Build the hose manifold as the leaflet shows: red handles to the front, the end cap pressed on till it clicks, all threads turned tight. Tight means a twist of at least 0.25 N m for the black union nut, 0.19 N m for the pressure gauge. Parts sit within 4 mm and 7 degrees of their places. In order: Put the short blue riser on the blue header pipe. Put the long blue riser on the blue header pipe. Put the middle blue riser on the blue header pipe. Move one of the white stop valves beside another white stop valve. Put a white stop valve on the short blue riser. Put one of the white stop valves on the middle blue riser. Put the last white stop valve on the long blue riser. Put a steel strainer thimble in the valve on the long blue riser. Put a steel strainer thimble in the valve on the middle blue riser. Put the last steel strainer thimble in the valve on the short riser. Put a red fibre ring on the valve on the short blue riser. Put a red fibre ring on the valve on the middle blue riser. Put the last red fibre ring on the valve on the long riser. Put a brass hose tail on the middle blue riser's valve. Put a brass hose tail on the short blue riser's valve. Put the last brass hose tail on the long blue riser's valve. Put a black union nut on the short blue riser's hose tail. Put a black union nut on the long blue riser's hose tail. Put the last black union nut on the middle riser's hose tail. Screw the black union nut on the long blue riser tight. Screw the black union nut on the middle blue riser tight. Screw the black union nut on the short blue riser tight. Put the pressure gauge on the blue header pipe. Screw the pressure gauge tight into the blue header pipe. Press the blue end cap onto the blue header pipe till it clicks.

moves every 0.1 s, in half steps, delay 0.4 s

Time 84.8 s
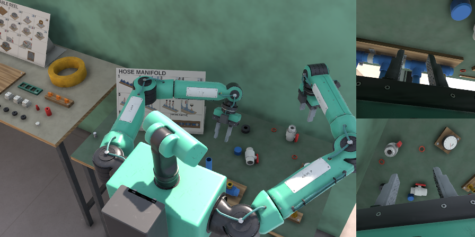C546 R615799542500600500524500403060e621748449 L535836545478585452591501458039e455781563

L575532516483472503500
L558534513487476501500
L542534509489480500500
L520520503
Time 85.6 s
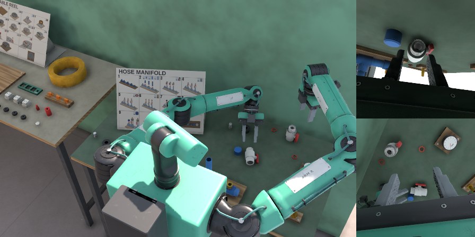C546 R615799542500600500524500403060e621748449 L564849551494570429600501492039e486796546

hold
hold
L494496497
hold
hold
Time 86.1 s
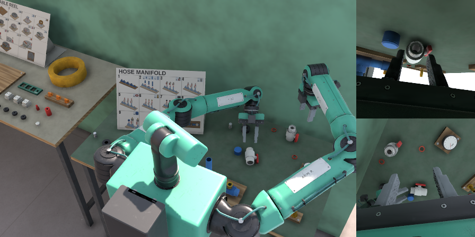C546 R615799542500600500524500403060e621748449 L564849551494571430600500492039e486796546

L496498499
hold
L496506493
L496518482
L496526473
L494528472
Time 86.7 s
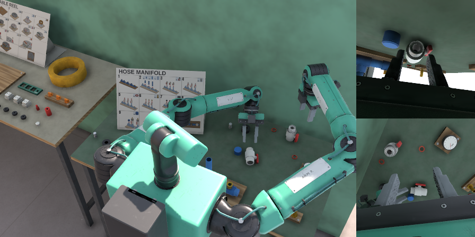C546 R615799542500600500524500403060e621748449 L564848551494571430600500492039e485796546

L494524475
L494518477
L496510484
hold
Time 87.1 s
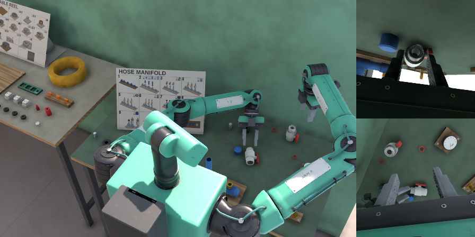C546 R615799542500600500524500403060e621748449 L564853547494571430600500492039e483799547

hold
L497498497500498500461
hold
hold
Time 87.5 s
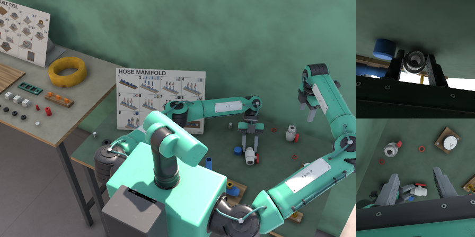C546 R615799542500600500524500403060e621748449 L563857544494571430600500492039e481801548

hold
hold
hold
L497470500
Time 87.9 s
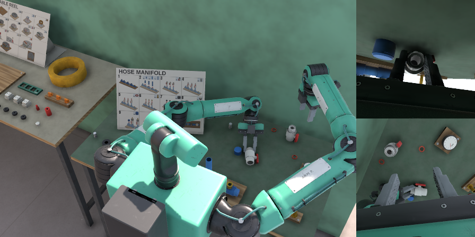C546 R615799542500600500524500403060e621748449 L563857544494571430600500492029e481801548

L499442501501502499500
L499436507513502499500
L500446511525504497500e494442514
L501466516542508494500e489434514
L501484518557510492500
L501492518562510492500
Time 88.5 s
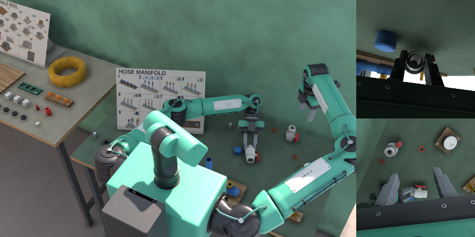C546 R615799542500600500524500403060e621748449 L564849544494572431600500492029e479795550

L501490521564510490500
L503488523562512489500
L503486523562512486500
L504486521561510485500
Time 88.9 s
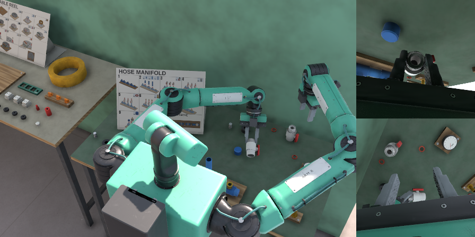C546 R615799542500600500524500403060e621747449 L564844548495592460599500486029e475780554

L506484523561510485500
L507482521561512485500
L508480520562512483500
L508478520561510482500
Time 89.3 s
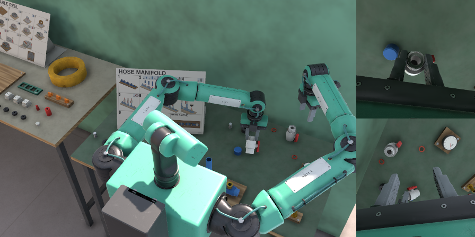C546 R615799542500600500524500403060e621747449 L566842553502600508598500478029e473767554

L508478517555510482500
L504484510535508487500
hold
hold
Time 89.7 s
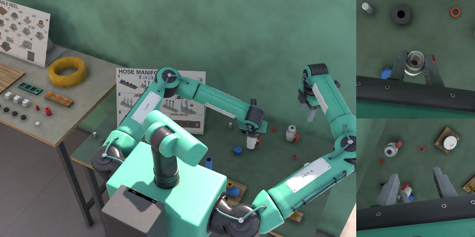C546 R615799542500600500524500403060e621747449 L568838557516585551595500470029e476756551

hold
hold
hold
L497508500501500499500
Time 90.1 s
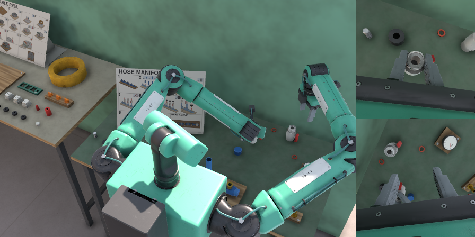C546 R615799542500600500524500403060e621747449 L569836559524571566594500466029e478754549

L497520500
L497524500
L496522499
L497520497
L499516499
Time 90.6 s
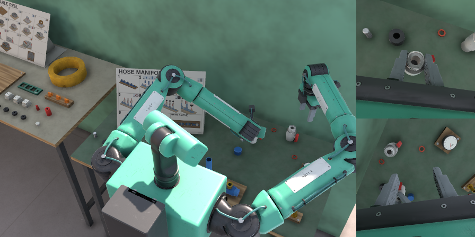C546 R615799542500600500524500403060e621747449 L569838559524571566594500466029e478755549

hold
hold
hold
hold
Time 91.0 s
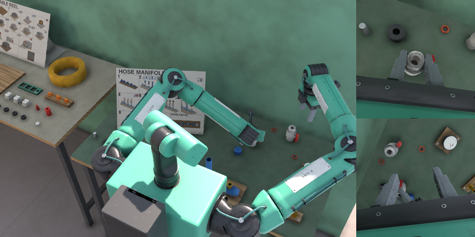C546 R615799542500600500524500403060e621747449 L569843559524571567594500466029e480758549

L497500500500500500527
hold
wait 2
L497498497
hold
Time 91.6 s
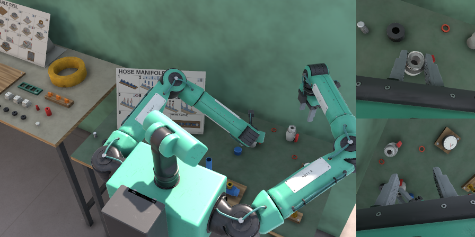C546 R615799542500600500524500403060e621747449 L569844559524570567594500466040e480758549

L496490493
L492478483
L487468470
L483460463e499468490
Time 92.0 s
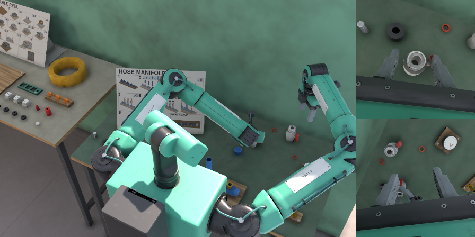C546 R615799542500600500524500403060e621747449 L569844559524571567594500466056e480759549

L487466473489490503504
L493484496469474508500
L497500511453462513500
L499504516448460510500
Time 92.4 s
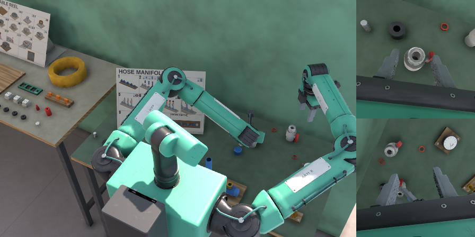C546 R615799542500600500524500403060e621748449 L567839555524571567594500466056e479753548

L500500514448460504500
L501498513449460500500
L504498510449460497500
L507498510451460493500
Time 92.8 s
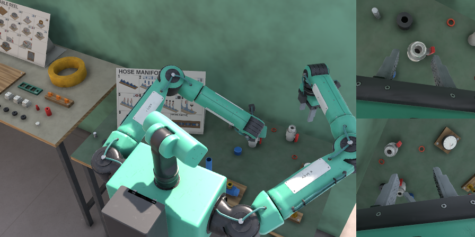C546 R615799542500600500524500403060e621748449 L566836554507586550599500486060e478757550

L506498509462468493500
L501498504482484496500
hold
hold
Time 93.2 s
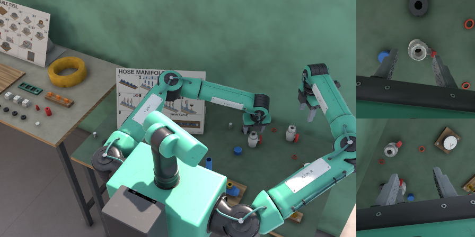C546 R615799542500600500524500403060e621748449 L568836557498599513599500517060e477767553

hold
L496496499500482500500
L497496497500462500500
L499496496501454499500
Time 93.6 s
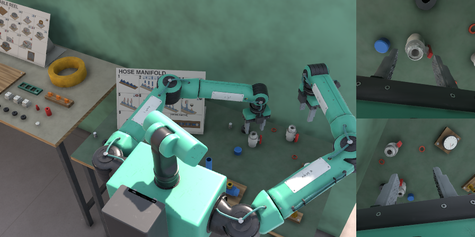C546 R615799542500600500524500403060e621748449 L568836558500600500596500527060e476769553

L499500496501456499500
L497516497500474500500
L497534497500492500500
L497538500
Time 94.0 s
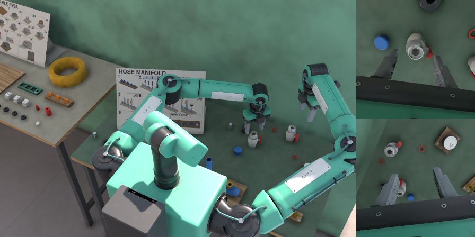C546 R615799542500600500524500403060e621748449 L568836557500600500590500544060e476769553

L497530500500500500460
L497516500500500500460
L497504497501500499460
L497498497501500499463
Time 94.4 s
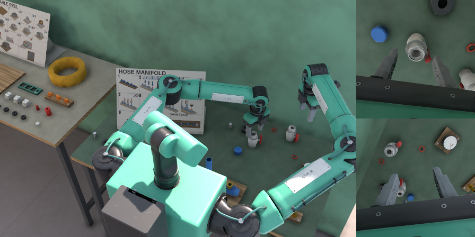C546 R615799542500600500524500403060e621748449 L568841557500600500581500558060e477772553

hold
hold
L497498500
hold
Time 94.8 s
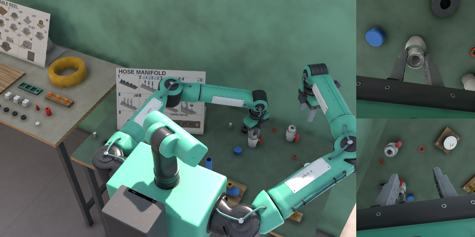C546 R615799542500600500524500403060e621748449 L568844557500600500581500558029e477773553

hold
hold
L497498500
L499498501
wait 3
L482476490500518500500
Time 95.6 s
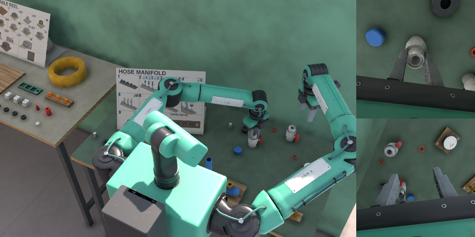C546 R615799542500600500524500403060e621748449 L568844557500600500581500558029e477773553

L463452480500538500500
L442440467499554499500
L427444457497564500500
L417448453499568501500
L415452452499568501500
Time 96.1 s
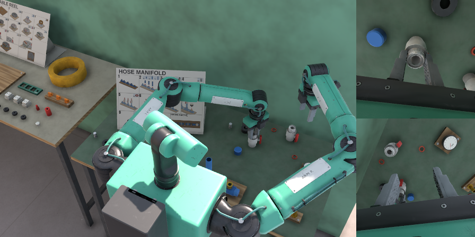C546 R616799542500600500524500403060e621748449 L566841556500600501586500550029e473770555

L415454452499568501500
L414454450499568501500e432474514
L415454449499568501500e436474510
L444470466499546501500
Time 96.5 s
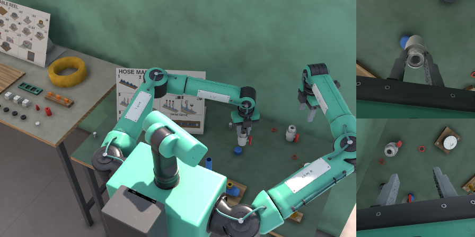C546 R615799542500600500524500403060e621748449 L551830547501600501600499505030e457763561

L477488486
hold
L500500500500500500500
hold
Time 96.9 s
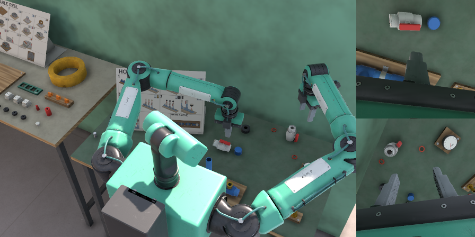C546 R615799542500600500524500403060e621748449 L534821537501600501590499457000e444758563

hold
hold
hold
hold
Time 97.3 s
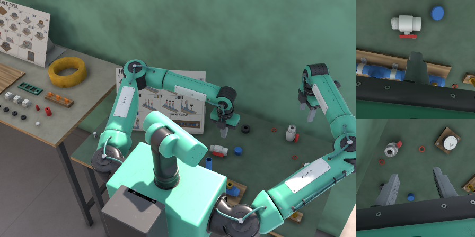C546 R615799542500600500524500403060e621748449 L533821536501600501589499455000e444758563

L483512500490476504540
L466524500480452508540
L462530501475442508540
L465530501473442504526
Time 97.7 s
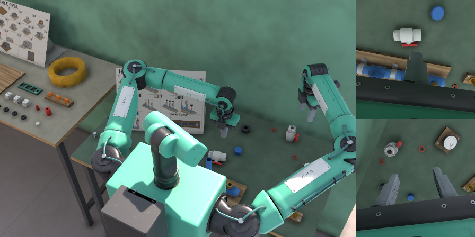C546 R615799542500600500524500403060e621748449 L533821536501600501589499455000e444758563

L467530501473442501500e443538511
L467530501473440498500e435536508
L470530501473442496500e429538505
L472530503473442493500e421544503
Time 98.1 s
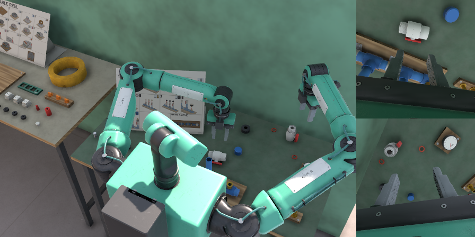C546 R615799542500600500524500403060e621748449 L527826537498599485599500487056e436764566

L473528504475442489500e421542497
L475530506475442486500
L476530507477442483500
L479528507482442482500
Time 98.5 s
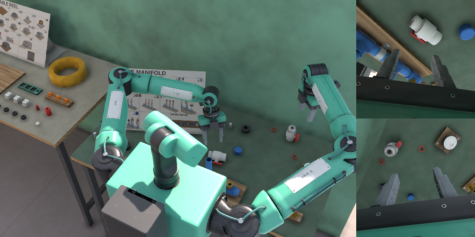C546 R615799542500600500524500403060e621748449 L520833538511594467595500531056e420772567

L479530507483442480500
L480532508483442477500
L484534510487444476500e429526471
L489532511490448476500e444520474
